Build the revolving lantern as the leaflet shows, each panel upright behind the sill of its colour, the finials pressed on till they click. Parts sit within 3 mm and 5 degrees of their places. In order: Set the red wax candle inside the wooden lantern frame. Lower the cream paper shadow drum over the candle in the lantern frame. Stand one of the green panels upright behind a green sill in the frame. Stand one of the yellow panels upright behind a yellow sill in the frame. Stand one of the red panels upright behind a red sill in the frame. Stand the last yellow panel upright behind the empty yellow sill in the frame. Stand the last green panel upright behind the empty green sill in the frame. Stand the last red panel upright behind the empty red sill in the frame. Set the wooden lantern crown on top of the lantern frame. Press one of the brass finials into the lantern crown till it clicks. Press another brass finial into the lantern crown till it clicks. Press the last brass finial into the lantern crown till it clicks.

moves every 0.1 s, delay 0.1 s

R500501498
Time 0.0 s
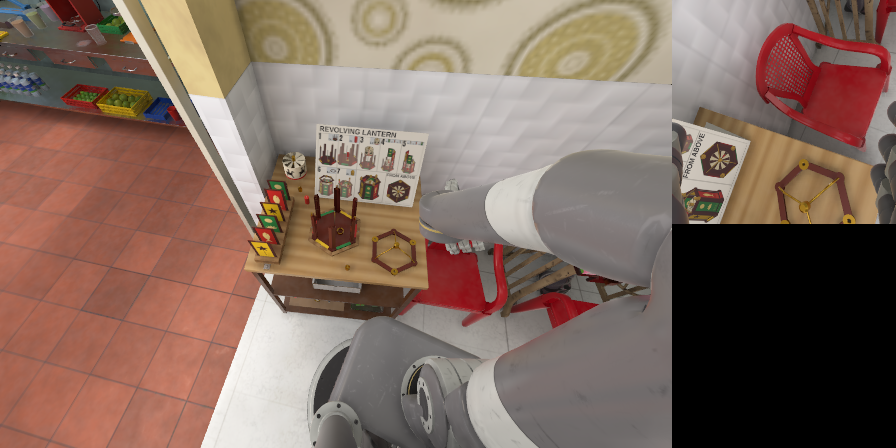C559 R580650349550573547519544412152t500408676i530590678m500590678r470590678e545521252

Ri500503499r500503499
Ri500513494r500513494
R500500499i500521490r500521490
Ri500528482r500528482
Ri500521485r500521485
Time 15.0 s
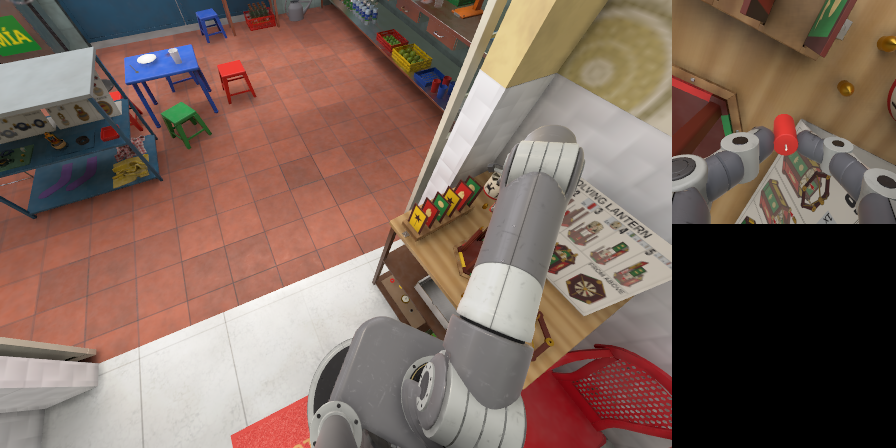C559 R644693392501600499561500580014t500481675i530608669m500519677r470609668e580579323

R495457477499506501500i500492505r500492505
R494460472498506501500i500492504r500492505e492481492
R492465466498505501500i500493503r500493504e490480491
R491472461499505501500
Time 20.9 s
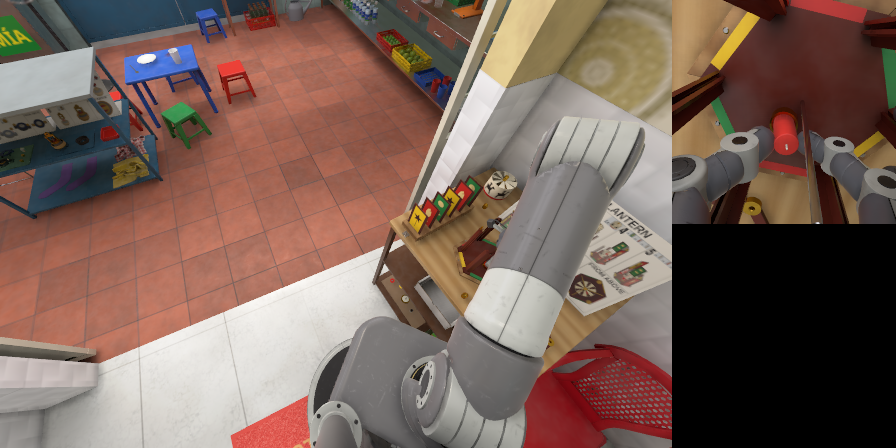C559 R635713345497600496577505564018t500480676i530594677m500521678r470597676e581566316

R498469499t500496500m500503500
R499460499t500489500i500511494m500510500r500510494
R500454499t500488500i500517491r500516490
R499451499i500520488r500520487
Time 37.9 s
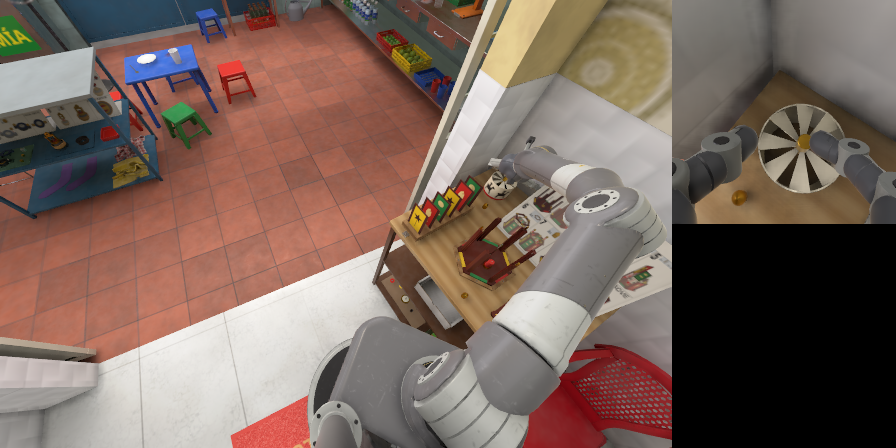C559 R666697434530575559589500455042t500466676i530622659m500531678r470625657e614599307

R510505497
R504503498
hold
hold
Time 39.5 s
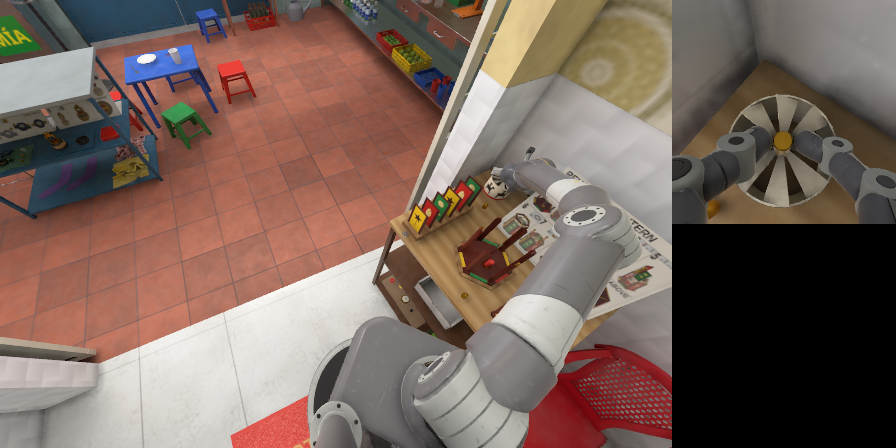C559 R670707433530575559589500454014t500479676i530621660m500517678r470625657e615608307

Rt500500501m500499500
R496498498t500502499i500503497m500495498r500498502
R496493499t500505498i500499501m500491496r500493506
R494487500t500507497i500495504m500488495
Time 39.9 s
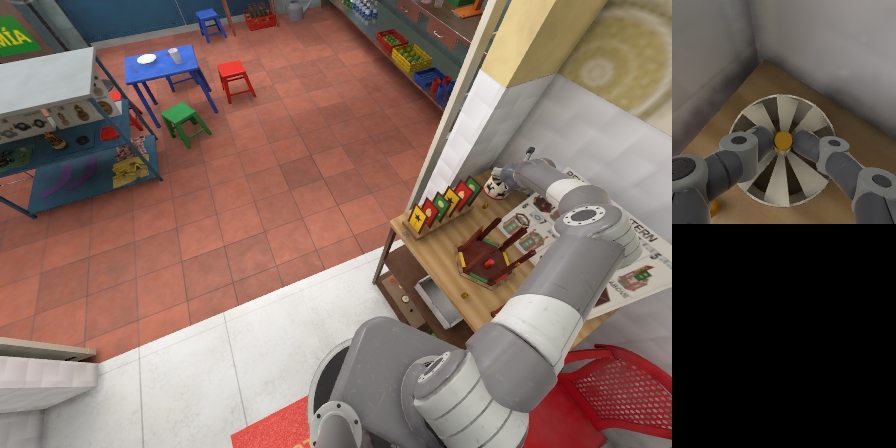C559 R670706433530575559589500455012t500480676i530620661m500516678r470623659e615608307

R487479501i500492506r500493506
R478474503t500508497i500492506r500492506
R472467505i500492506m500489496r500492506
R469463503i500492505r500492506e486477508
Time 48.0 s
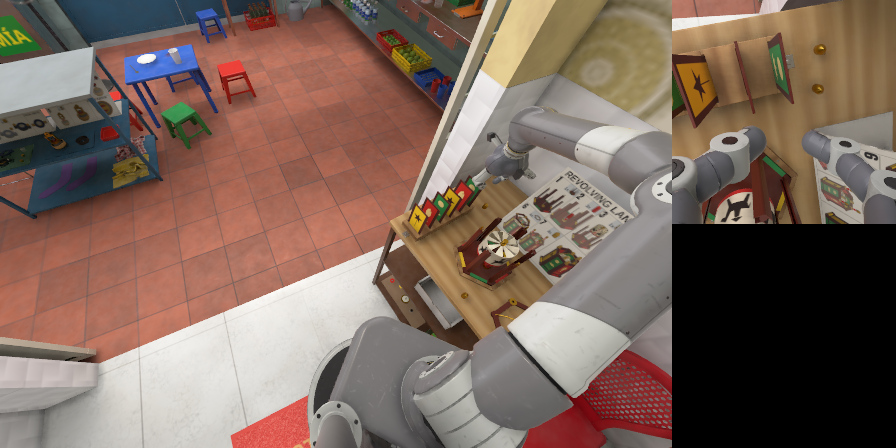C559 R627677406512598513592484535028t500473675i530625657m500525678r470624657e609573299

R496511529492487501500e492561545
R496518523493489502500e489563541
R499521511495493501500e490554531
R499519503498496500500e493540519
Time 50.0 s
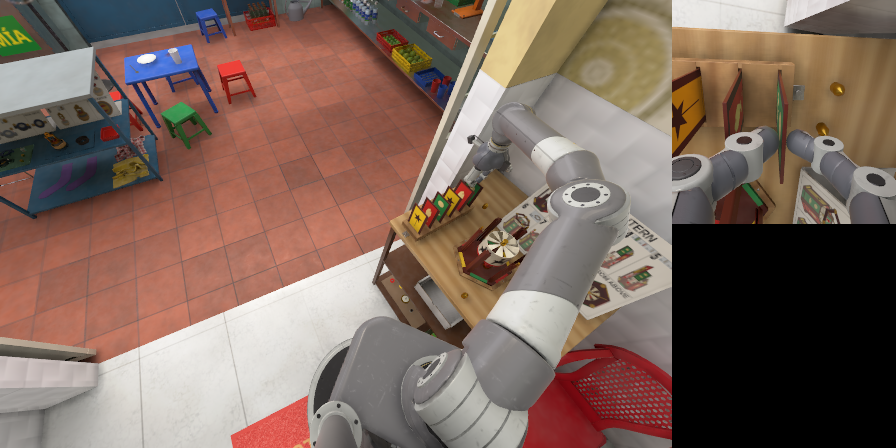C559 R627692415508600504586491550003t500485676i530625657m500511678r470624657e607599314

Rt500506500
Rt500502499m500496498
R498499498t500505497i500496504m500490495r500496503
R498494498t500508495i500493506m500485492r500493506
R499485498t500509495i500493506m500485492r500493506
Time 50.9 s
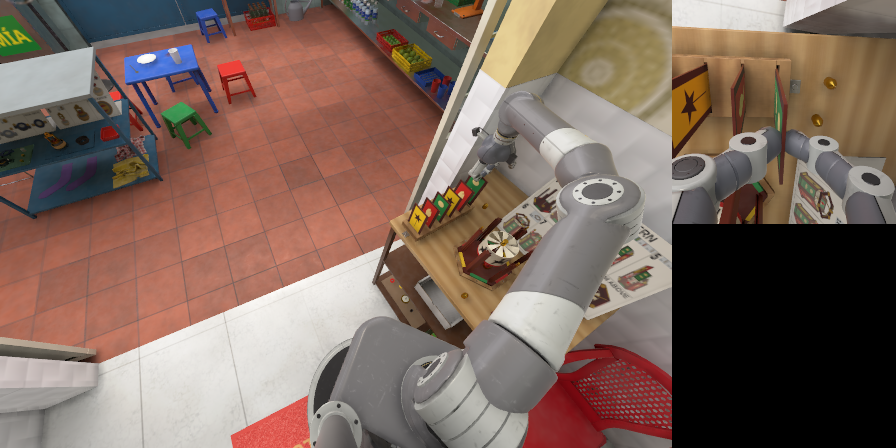C559 R628679414509600505586490550000t500487676i530614666m500508678r470613666e608590310

R506455477i500492505r500492505e506490489
R508457471500498501500t500509496i500492505r500492505e511491484
R512462466500493502500i500492505r500492505
R513465463501489502500
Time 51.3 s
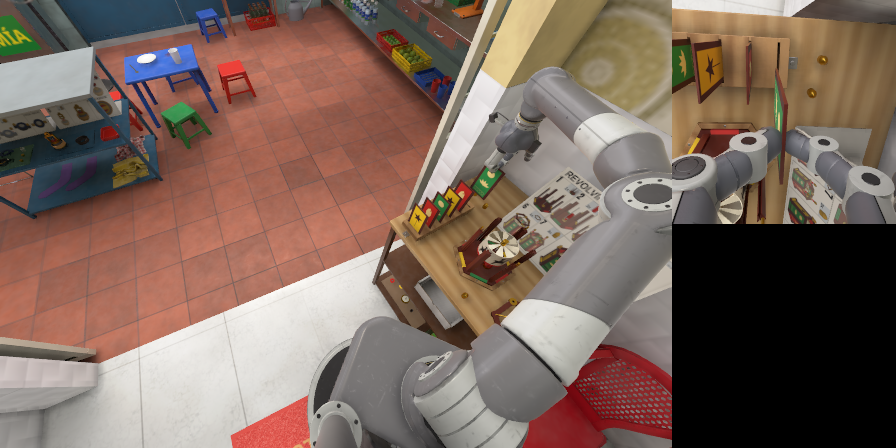C559 R631659404508600506585490553000t500488676i530605672m500508678r470604672e614578296

R513469460501486503500
R514471457501484504500
R516475456501483503500
R516478455502483503500
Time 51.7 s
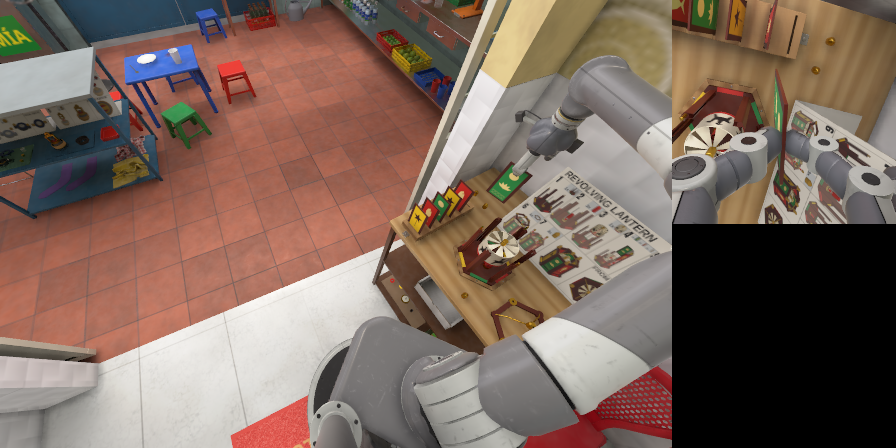C559 R637646387503600509571491570000t500488676i530600675m500508678r470599675e622570276

R515483456502485503500
R514491459502487503500
R511504468501490502500
R507516478500493502500
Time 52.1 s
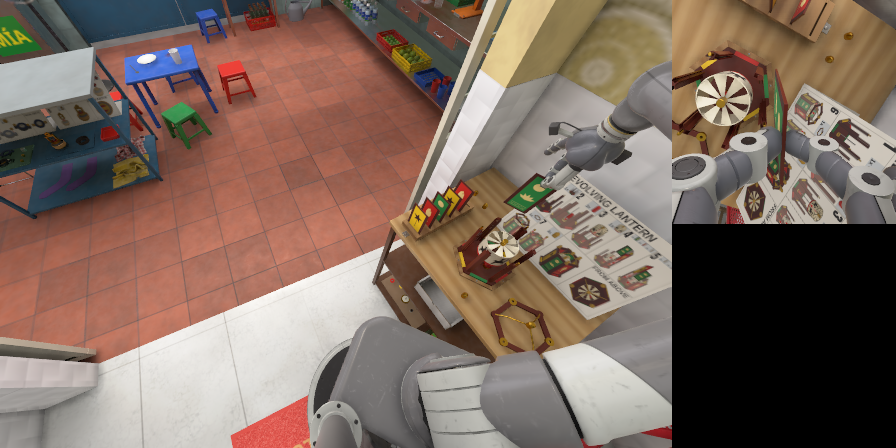C559 R645640368498599513553490584000t500488676i530600675m500508678r470599675e627570258

R502520489500496501500
R500518496
R499510498
hold
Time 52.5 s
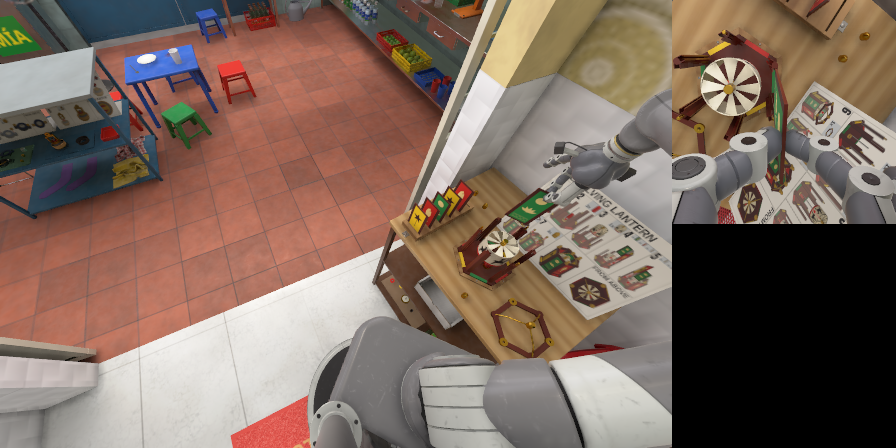C559 R646647365496599513550490586000t500488676i530600675m500508678r470599675e630574255

R499501499
hold
hold
R499502499
R499504499
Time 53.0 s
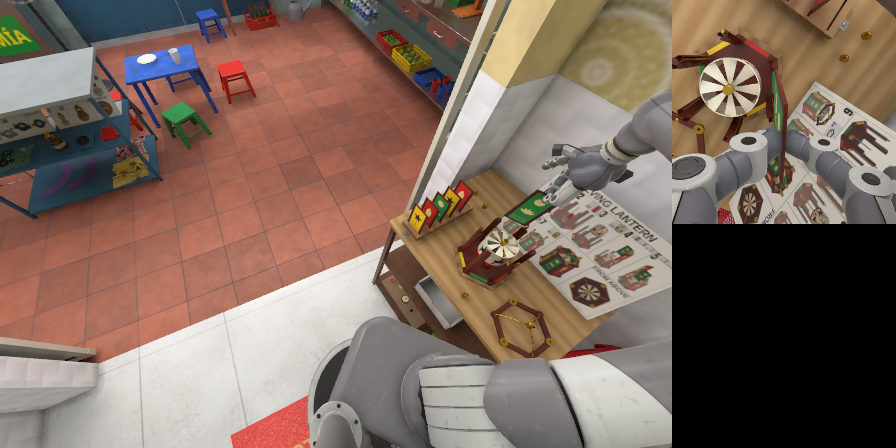C559 R646648365496599513550490586000t500488676i530600675m500508678r470599675e630574255

R499505499
R499506498
R499506498
R499505498
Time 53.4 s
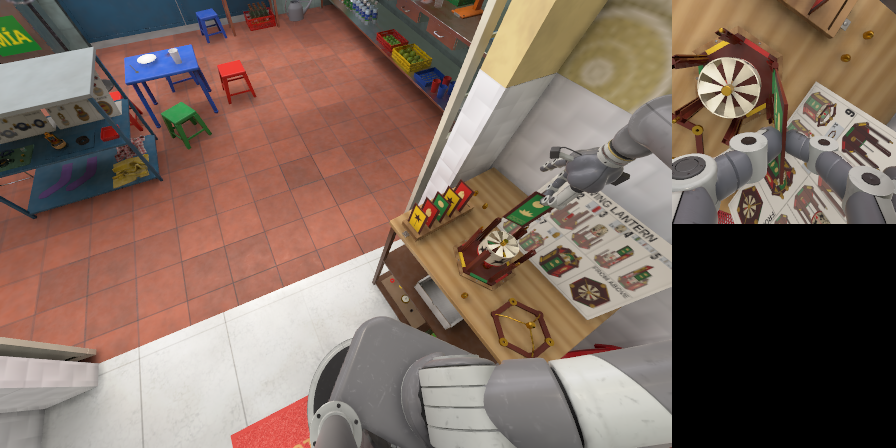C559 R646650365496599513550490586000t500488676i530600675m500508678r470599675e630575255

R499505498
R500505498
R501504498
R501504498
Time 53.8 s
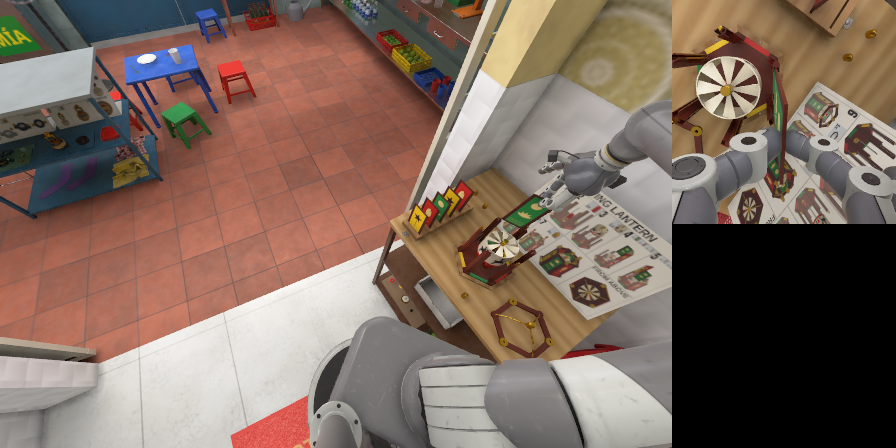C559 R646653365496599513550490586000t500488676i530600675m500508678r470599675e631576255

R500505498
R499505499
R498505499
R498504499
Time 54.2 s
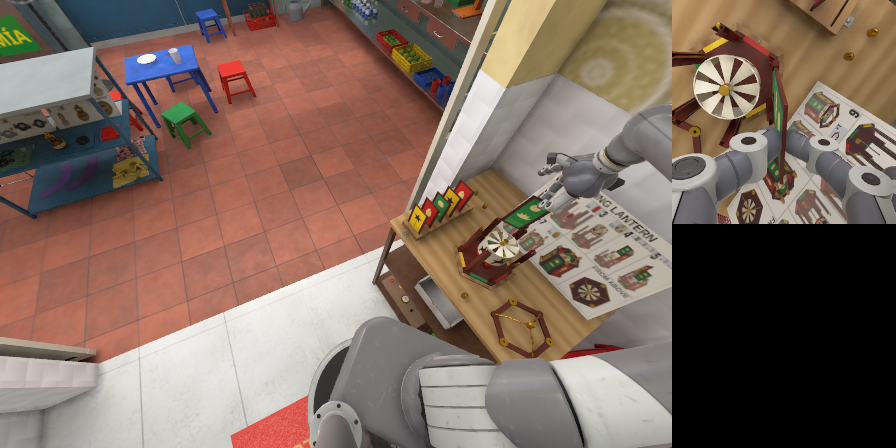C559 R646655365496599513550490586000t500488676i530600675m500508678r470599675e631577255

R499503499
hold
hold
hold
R497503499499500499500
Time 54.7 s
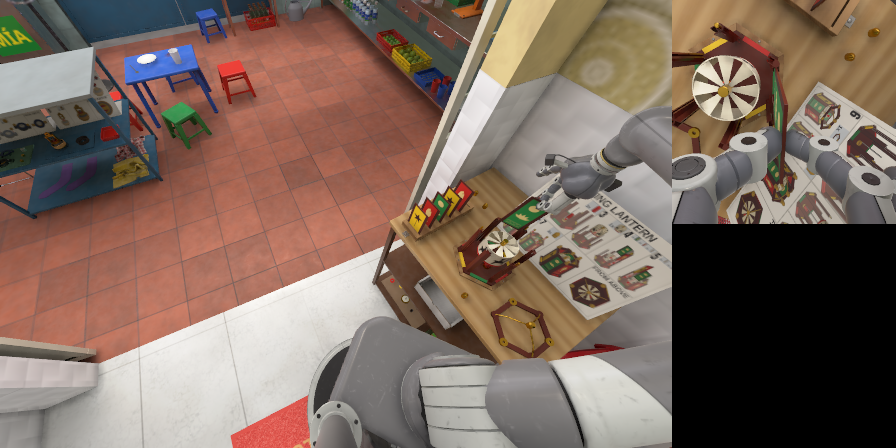C559 R646655365496599513550490586000t500488676i530600675m500508678r470599675e631577255

R495507501498500498500
R493510503498500496500
R492512504497500495500
R492513503497500496500
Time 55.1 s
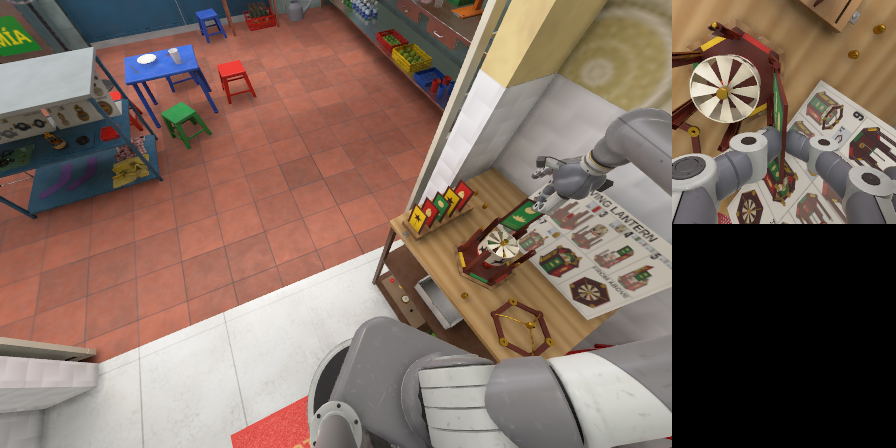C559 R644659366501600509550491586000t500488676i530600675m500508678r470599675e630577259

R493514503498500497500
R496518501499500498500
R498523499e506521515
R499528499
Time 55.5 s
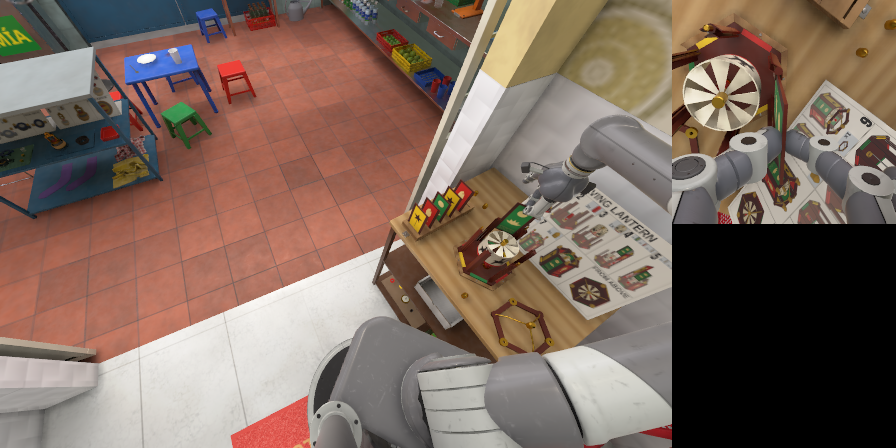C559 R643668367504600507550492586000t500488676i530600675m500508678r470599675e631580262

R499531499
R498532499
R498532499
R499528499
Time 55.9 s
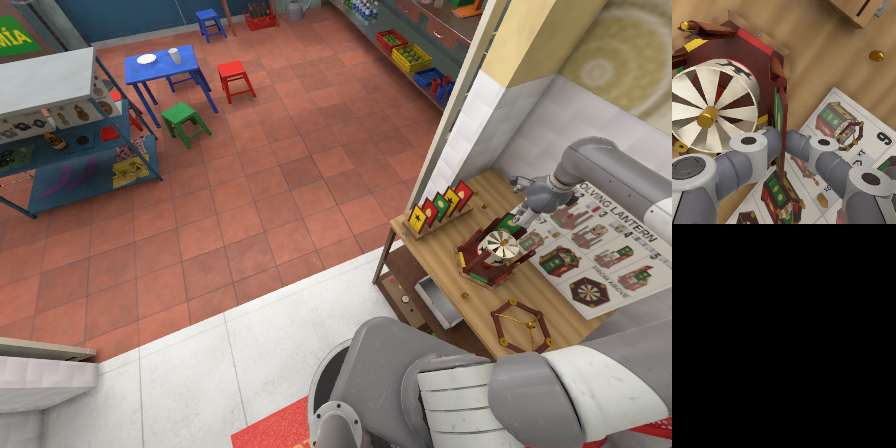C559 R643684367504600507550492586000t500488676i530600675m500508678r470599675e634587264

R499523498
R499516499
R499511498
R499506499
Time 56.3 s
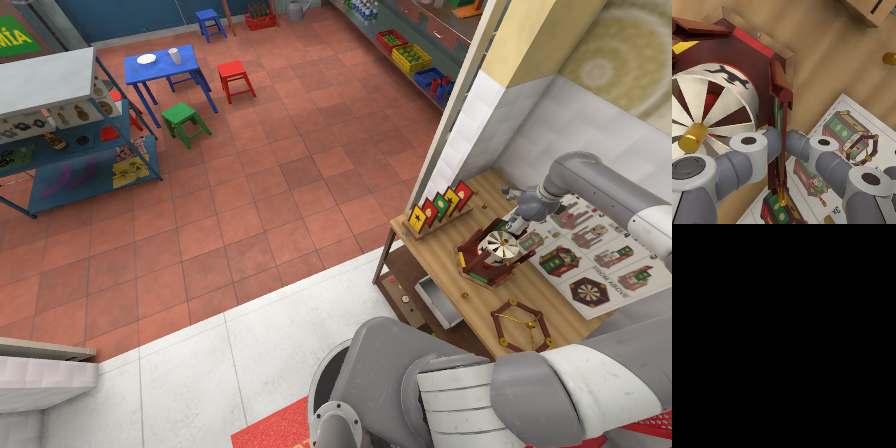C559 R643690367504600507550492586000t500488675i530600675m500508678r470599675e635591264

hold
hold
R499500499t500507497m500489495
R500498500t500502499m500496499
R500493500t500499500m500501500
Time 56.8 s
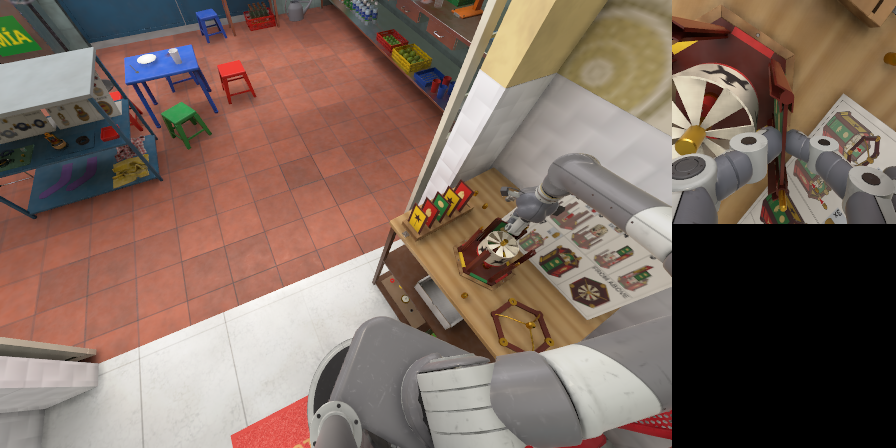C559 R643689367504600507550492586000t500487676i530600675m500509678r470599675e635591265

R499486500t500498500m500502500
R496478501500502500500t500497500m500503500e496497511
R493473504500504500500t500496500m500504500
R484476513500506500500t500487500i500512493m500513500r500512492
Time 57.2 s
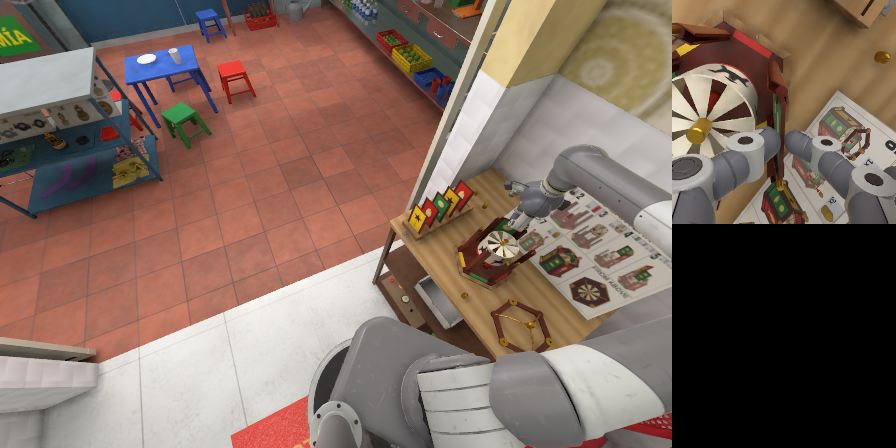C559 R642681369504600507552492585004t500484676i530600675m500512678r470599675e633586265

R473483523500509500500t500489500i500518488m500513500r500519488
R466492530500512499500i500517488m500511500r500519487
R463498533500514499500i500511492r500514490
R462502533500515500500
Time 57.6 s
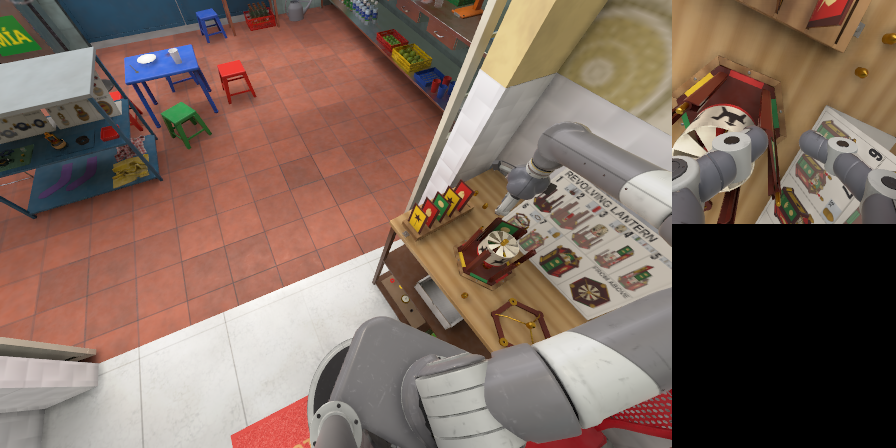C559 R628676381506600506566491574027t500474676i530614666m500524678r470617664e626580278

R462504532501515500500t500499500i500506495r500508493
R463505532501514499500i500505496r500505496e479512546
R463506531501513500500i500505496r500504496
R468509527501511500500r500502498
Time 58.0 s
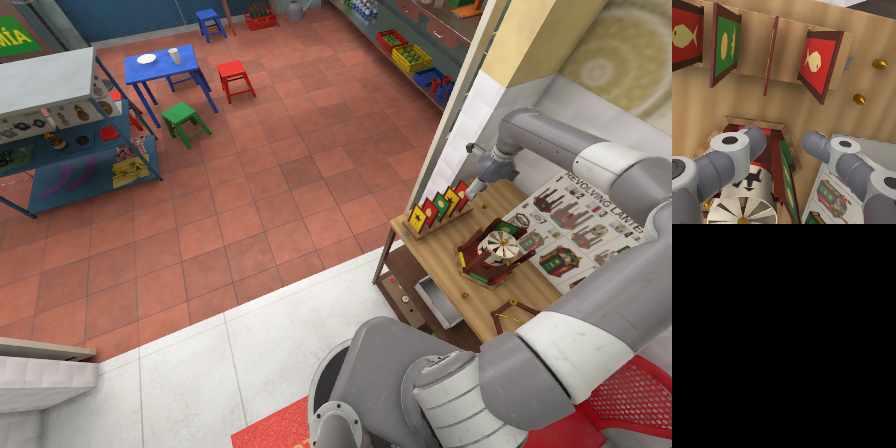C559 R612679395507600505581491558029t500473676i530619662m500525678r470623658e617581295

R475511521501508499500i500505496
R485513511501504499500i500504496
R493514504501501500500
R498509500i500504497
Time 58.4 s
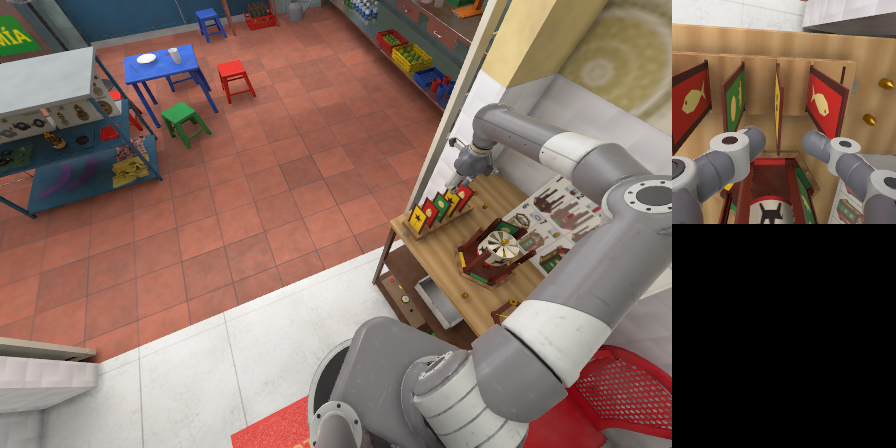C559 R605684402509600504586490551029t500473676i530621660m500525678r470624657e612584302

R500503498501500500500i500505496
Ri500504496
Ri500501499
hold
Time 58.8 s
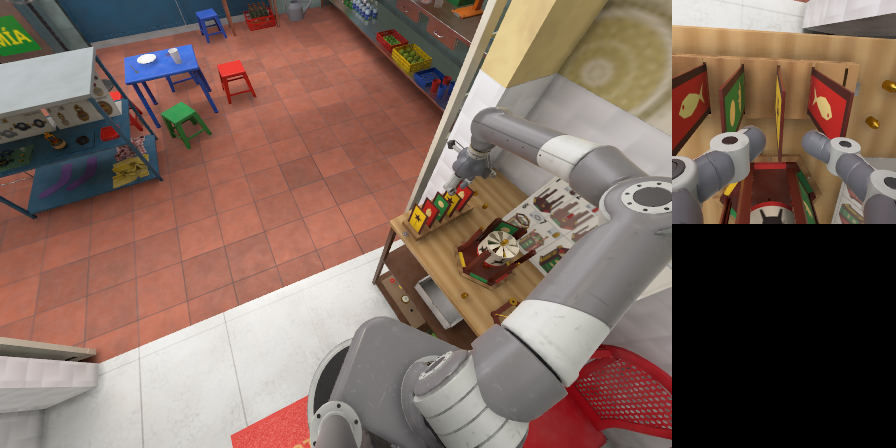C559 R605685402508600505586490551029t500473676i530623659m500525678r470624657e612584302

Ri500503497
R499501499t500505500i500502498m500495500
R499505500
R499509500t500505500m500495500
R499511499t500505500m500495500
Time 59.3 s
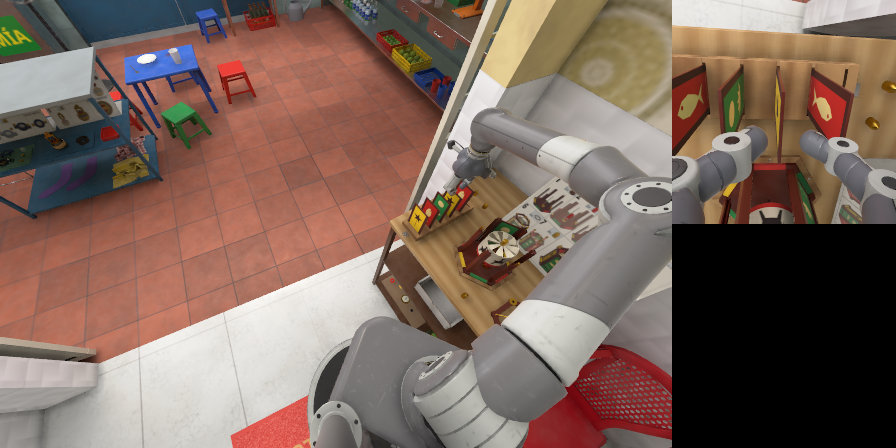C559 R605686402508600505586490551022t500476676i530622659m500521678r470624657e612585303

R499511499t500505500m500495500
R499510498t500505500m500495500
R500507499t500505500m500494500
R500504499t500505500m500494500
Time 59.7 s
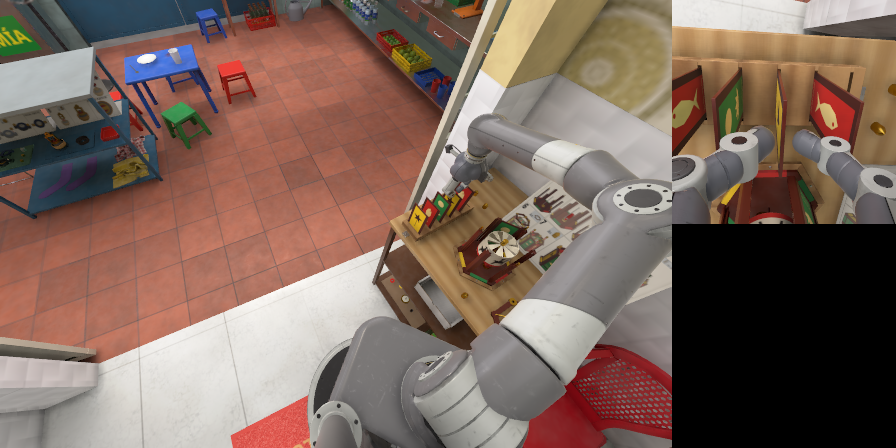C559 R605691402508600505586490551011t500482676i530622660m500516678r470624657e613588304

R499502499t500505500m500494500
Rt500505500m500494500
Rt500505500m500495500
Rt500501500m500498499
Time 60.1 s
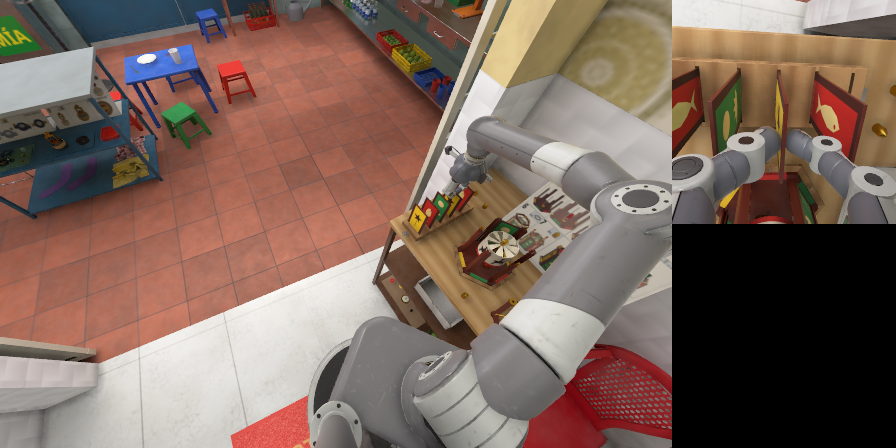C559 R605692402509600505586490551000t500487676i530622660m500510679r470624657e613588304

Rt500504498i500501499m500493496r500498502
Rt500507496i500497502m500487493r500493506
R499497498t500509496i500493505m500485493
R499491498i500492506r500493506
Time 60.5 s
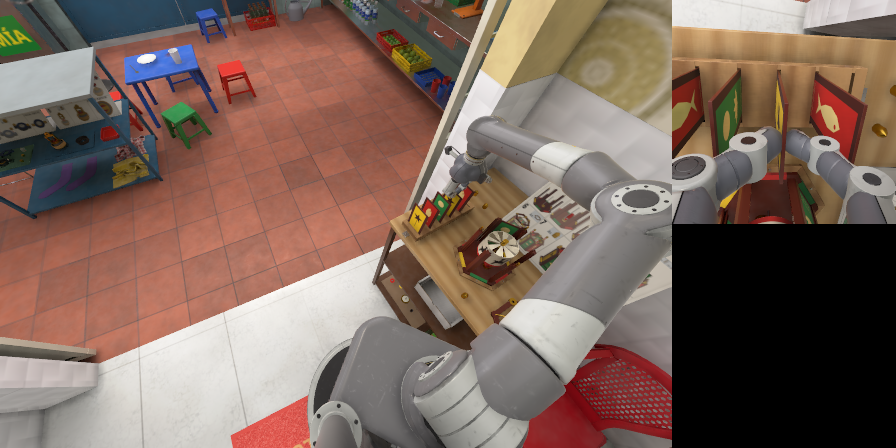C559 R605691402508600505586490551000t500488675i530616665m500509678r470620661e613588303

R500482499500501500500i500495504r500492506
R500473499i500498501r500492506
R501464497501503500500r500492506
R503457494501505500500t500509496i500499500r500492505
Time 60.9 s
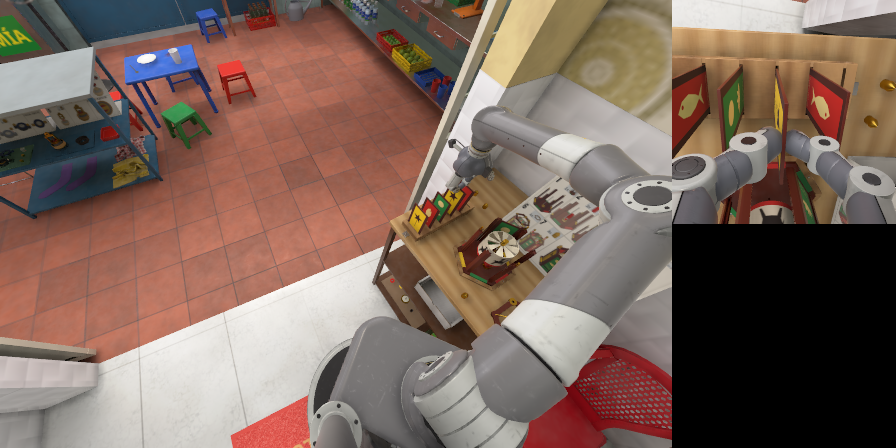C559 R605680402509599506587490548000t500488675i530608670m500509678r470611668e612581301

R506453490501506500500i500495503
R510454486501507501500i500493504r500497502
R515457481501508501500i500493504r500496502
R519462476501508501500
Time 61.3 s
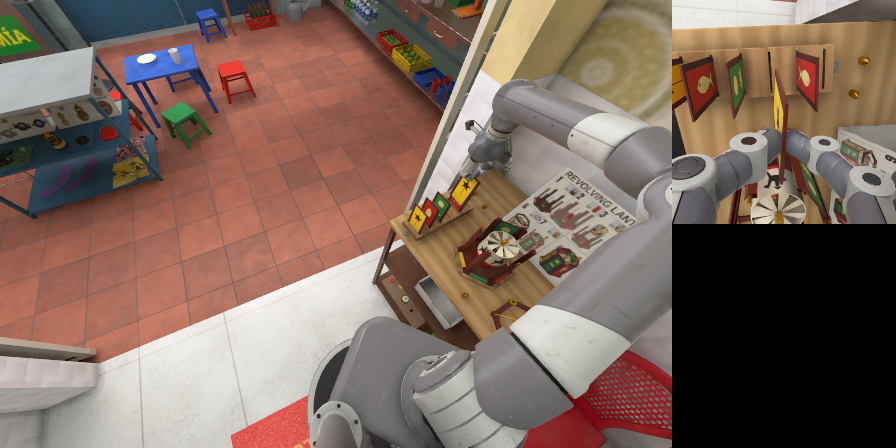C559 R610660396509599507592489539000t500488675i530603673m500509678r470606671e611568292

R522466472501508500500i500496502r500497501
R525471468501509500500i500496502r500497501e506491479
R528476466501509501500r500496502
R530481464501509501500i500497501r500495502
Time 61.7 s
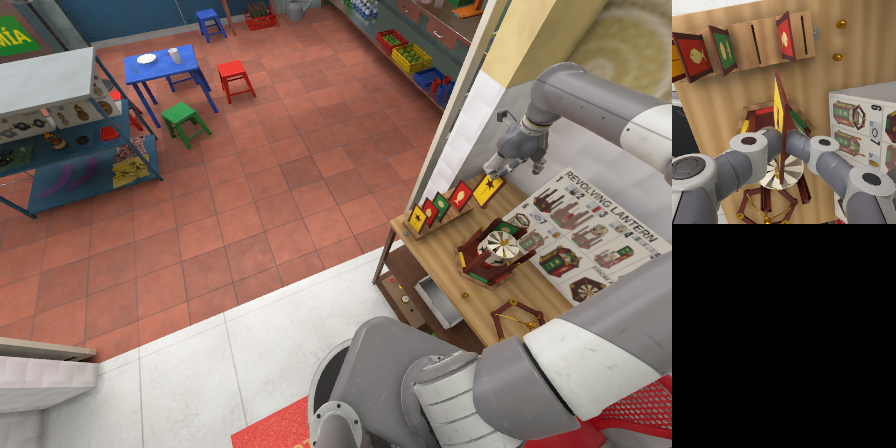C559 R623646382509599508596489524000t500488675i530598675m500509678r470600674e613559277

R530486463502509501500r500495502
R530489462502509501500
R531492461501509501500i500498501r500497501
R532495461501508501500
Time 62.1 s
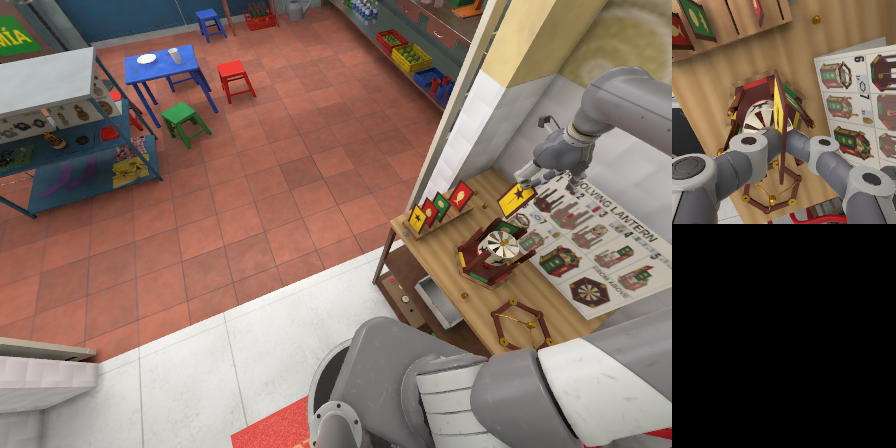C559 R635641367510599510599489512000t500488675i530596676m500509678r470596676e614553261

R531498462501507501500
R530500463501507501500
R525504467501505500500
R519508475500504500500
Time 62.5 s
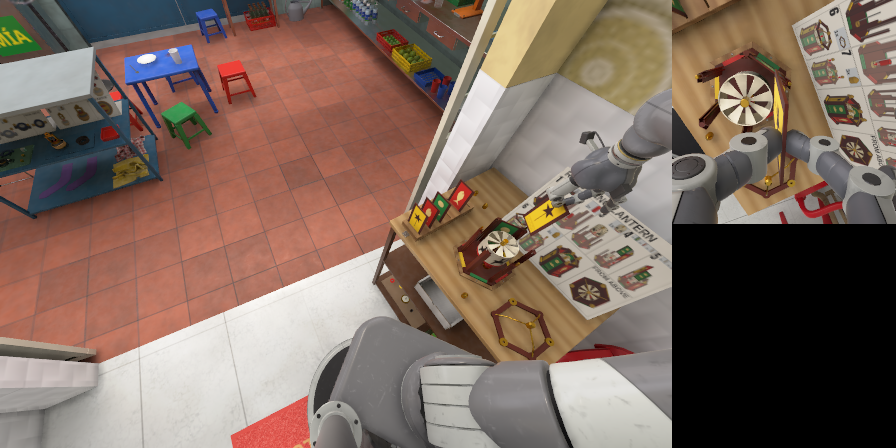C559 R649642352510599511599490502000t500488675i530595676m500509678r470594676e615552248

R512513484
R505516493500501500500
R500512497
R498505498
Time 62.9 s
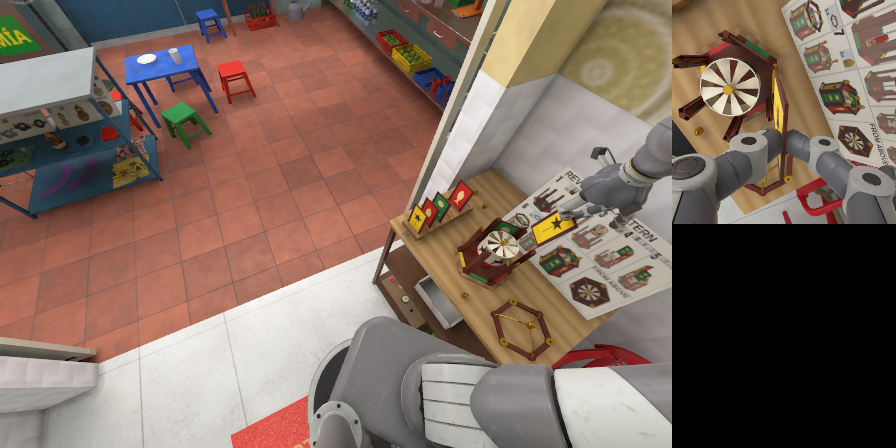C559 R652647348509599510600491500000t500488675i530595676m500509678r470594676e617554245

hold
hold
hold
R499501499
R499503499
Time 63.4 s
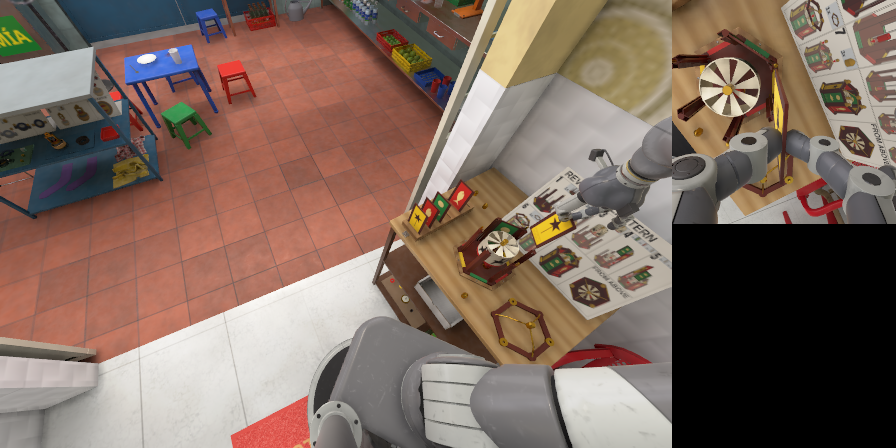C559 R652648348510599510600490500000t500488675i530595676m500509678r470594676e617554246

R499505499
R499505499
R499505498
R498505498
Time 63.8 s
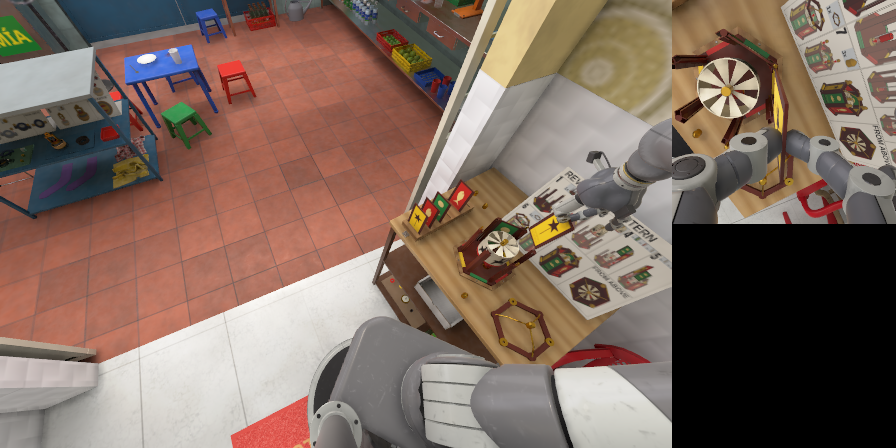C559 R652650348510599510600490500000t500488675i530595676m500509678r470594676e618554246

R498505498
R499505498
R499505497
R499504497
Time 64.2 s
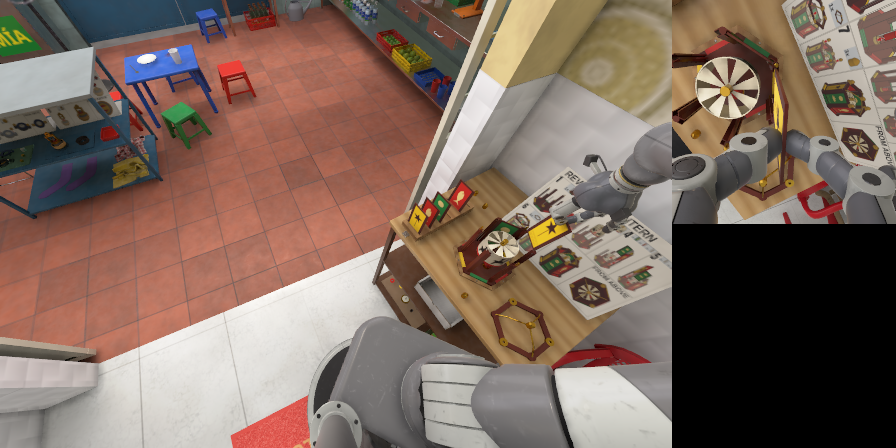C559 R652652348510599510600490500000t500488675i530595676m500509678r470594676e618555245

R499504497
R499505498
R499505499
R499505499
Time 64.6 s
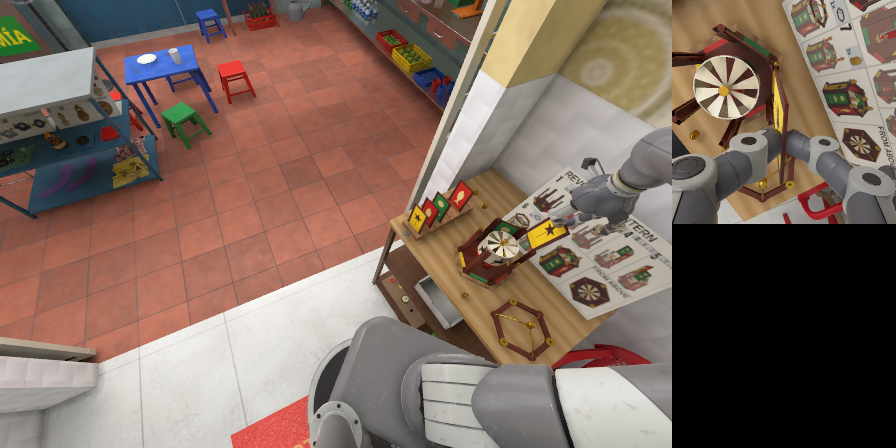C559 R652654347510599510600490500000t500488675i530595676m500509678r470594676e619556246

hold
R498501499
hold
R499500499
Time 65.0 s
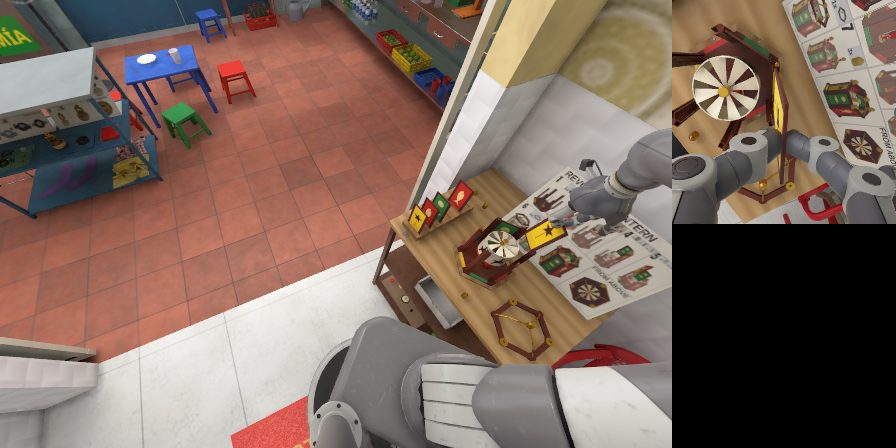C559 R652655347510599510600490500000t500488675i530595676m500509678r470594676e619556246

hold
hold
R499504500499500500500
R499507503497500500500
R499511506496501500500
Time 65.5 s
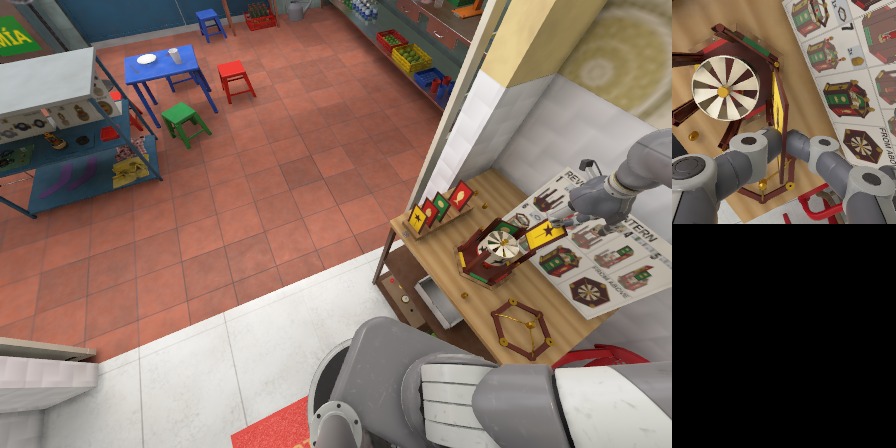C559 R652657348509599508600491500000t500488675i530595676m500509678r470594676e620557248

R499513507495501500500
R499514506495500500500
R500514505496500500500
R499518502498500500500
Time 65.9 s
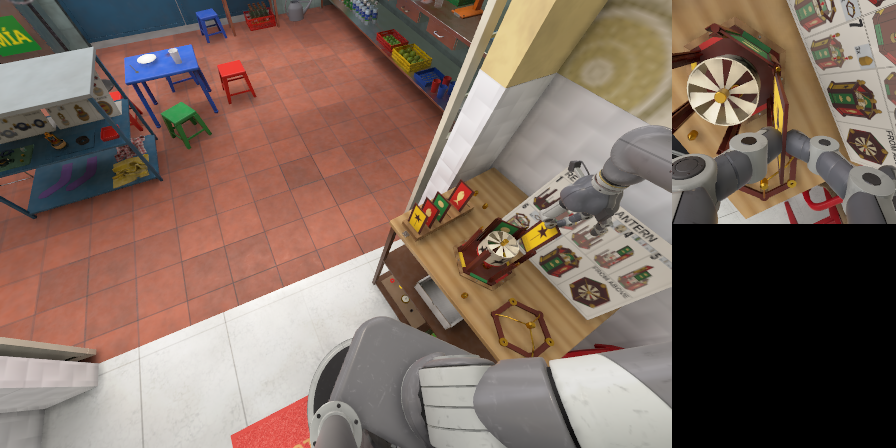C559 R653663351509600501600491500000t500488675i530595676m500509678r470594676e621561256

R498524500
R499529499
R499531499
R499532499
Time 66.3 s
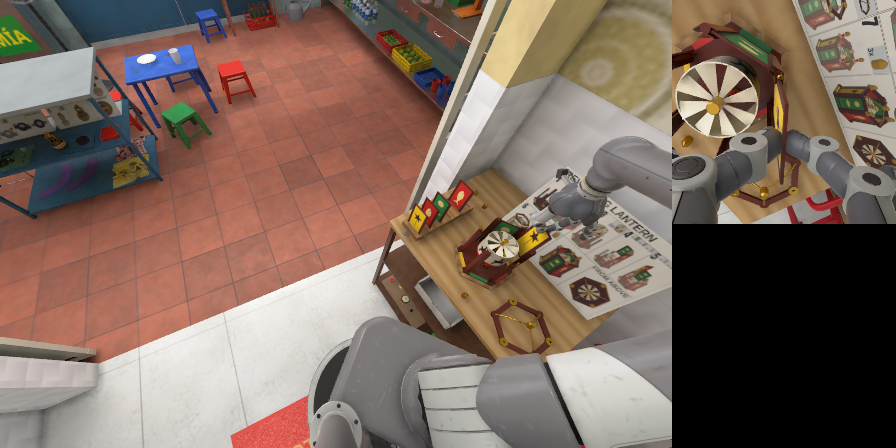C559 R652673352509600500600491500000t500488675i530595677m500509678r470594676e625567259

R499531499e512526515
R498527499e511525514
R498522499
R499516499
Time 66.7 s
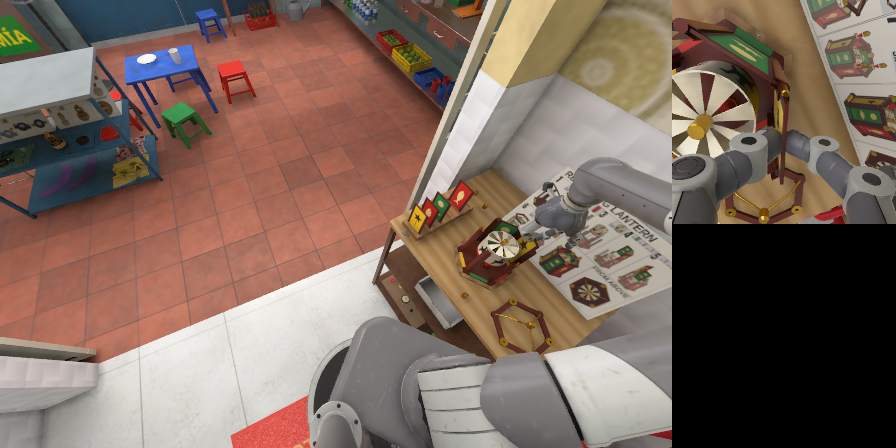C559 R652686352509600500600491500000t500488675i530595677m500509678r470594676e628573261

R499511499
R499506498
hold
hold
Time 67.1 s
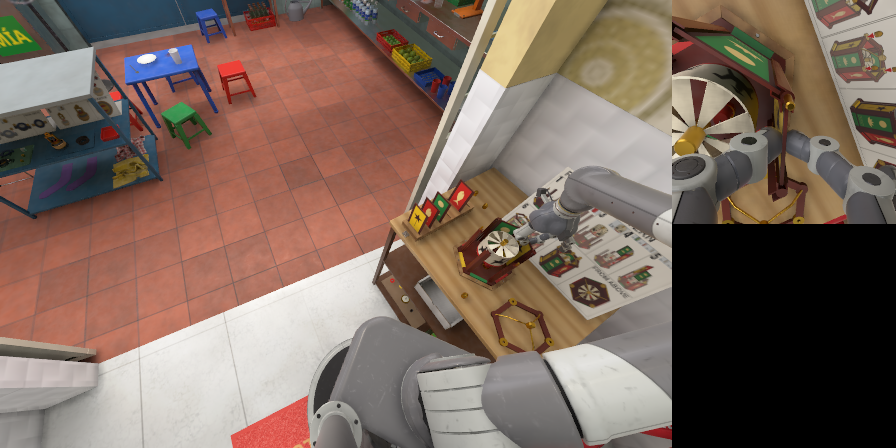C559 R652690352509600500600491500000t500488675i530595677m500509678r470594676e629575262

R499501499
Rt500506498m500489496
R500500499t500502499m500496499
R500498499t500499500m500501500
R500494499t500498500m500502500
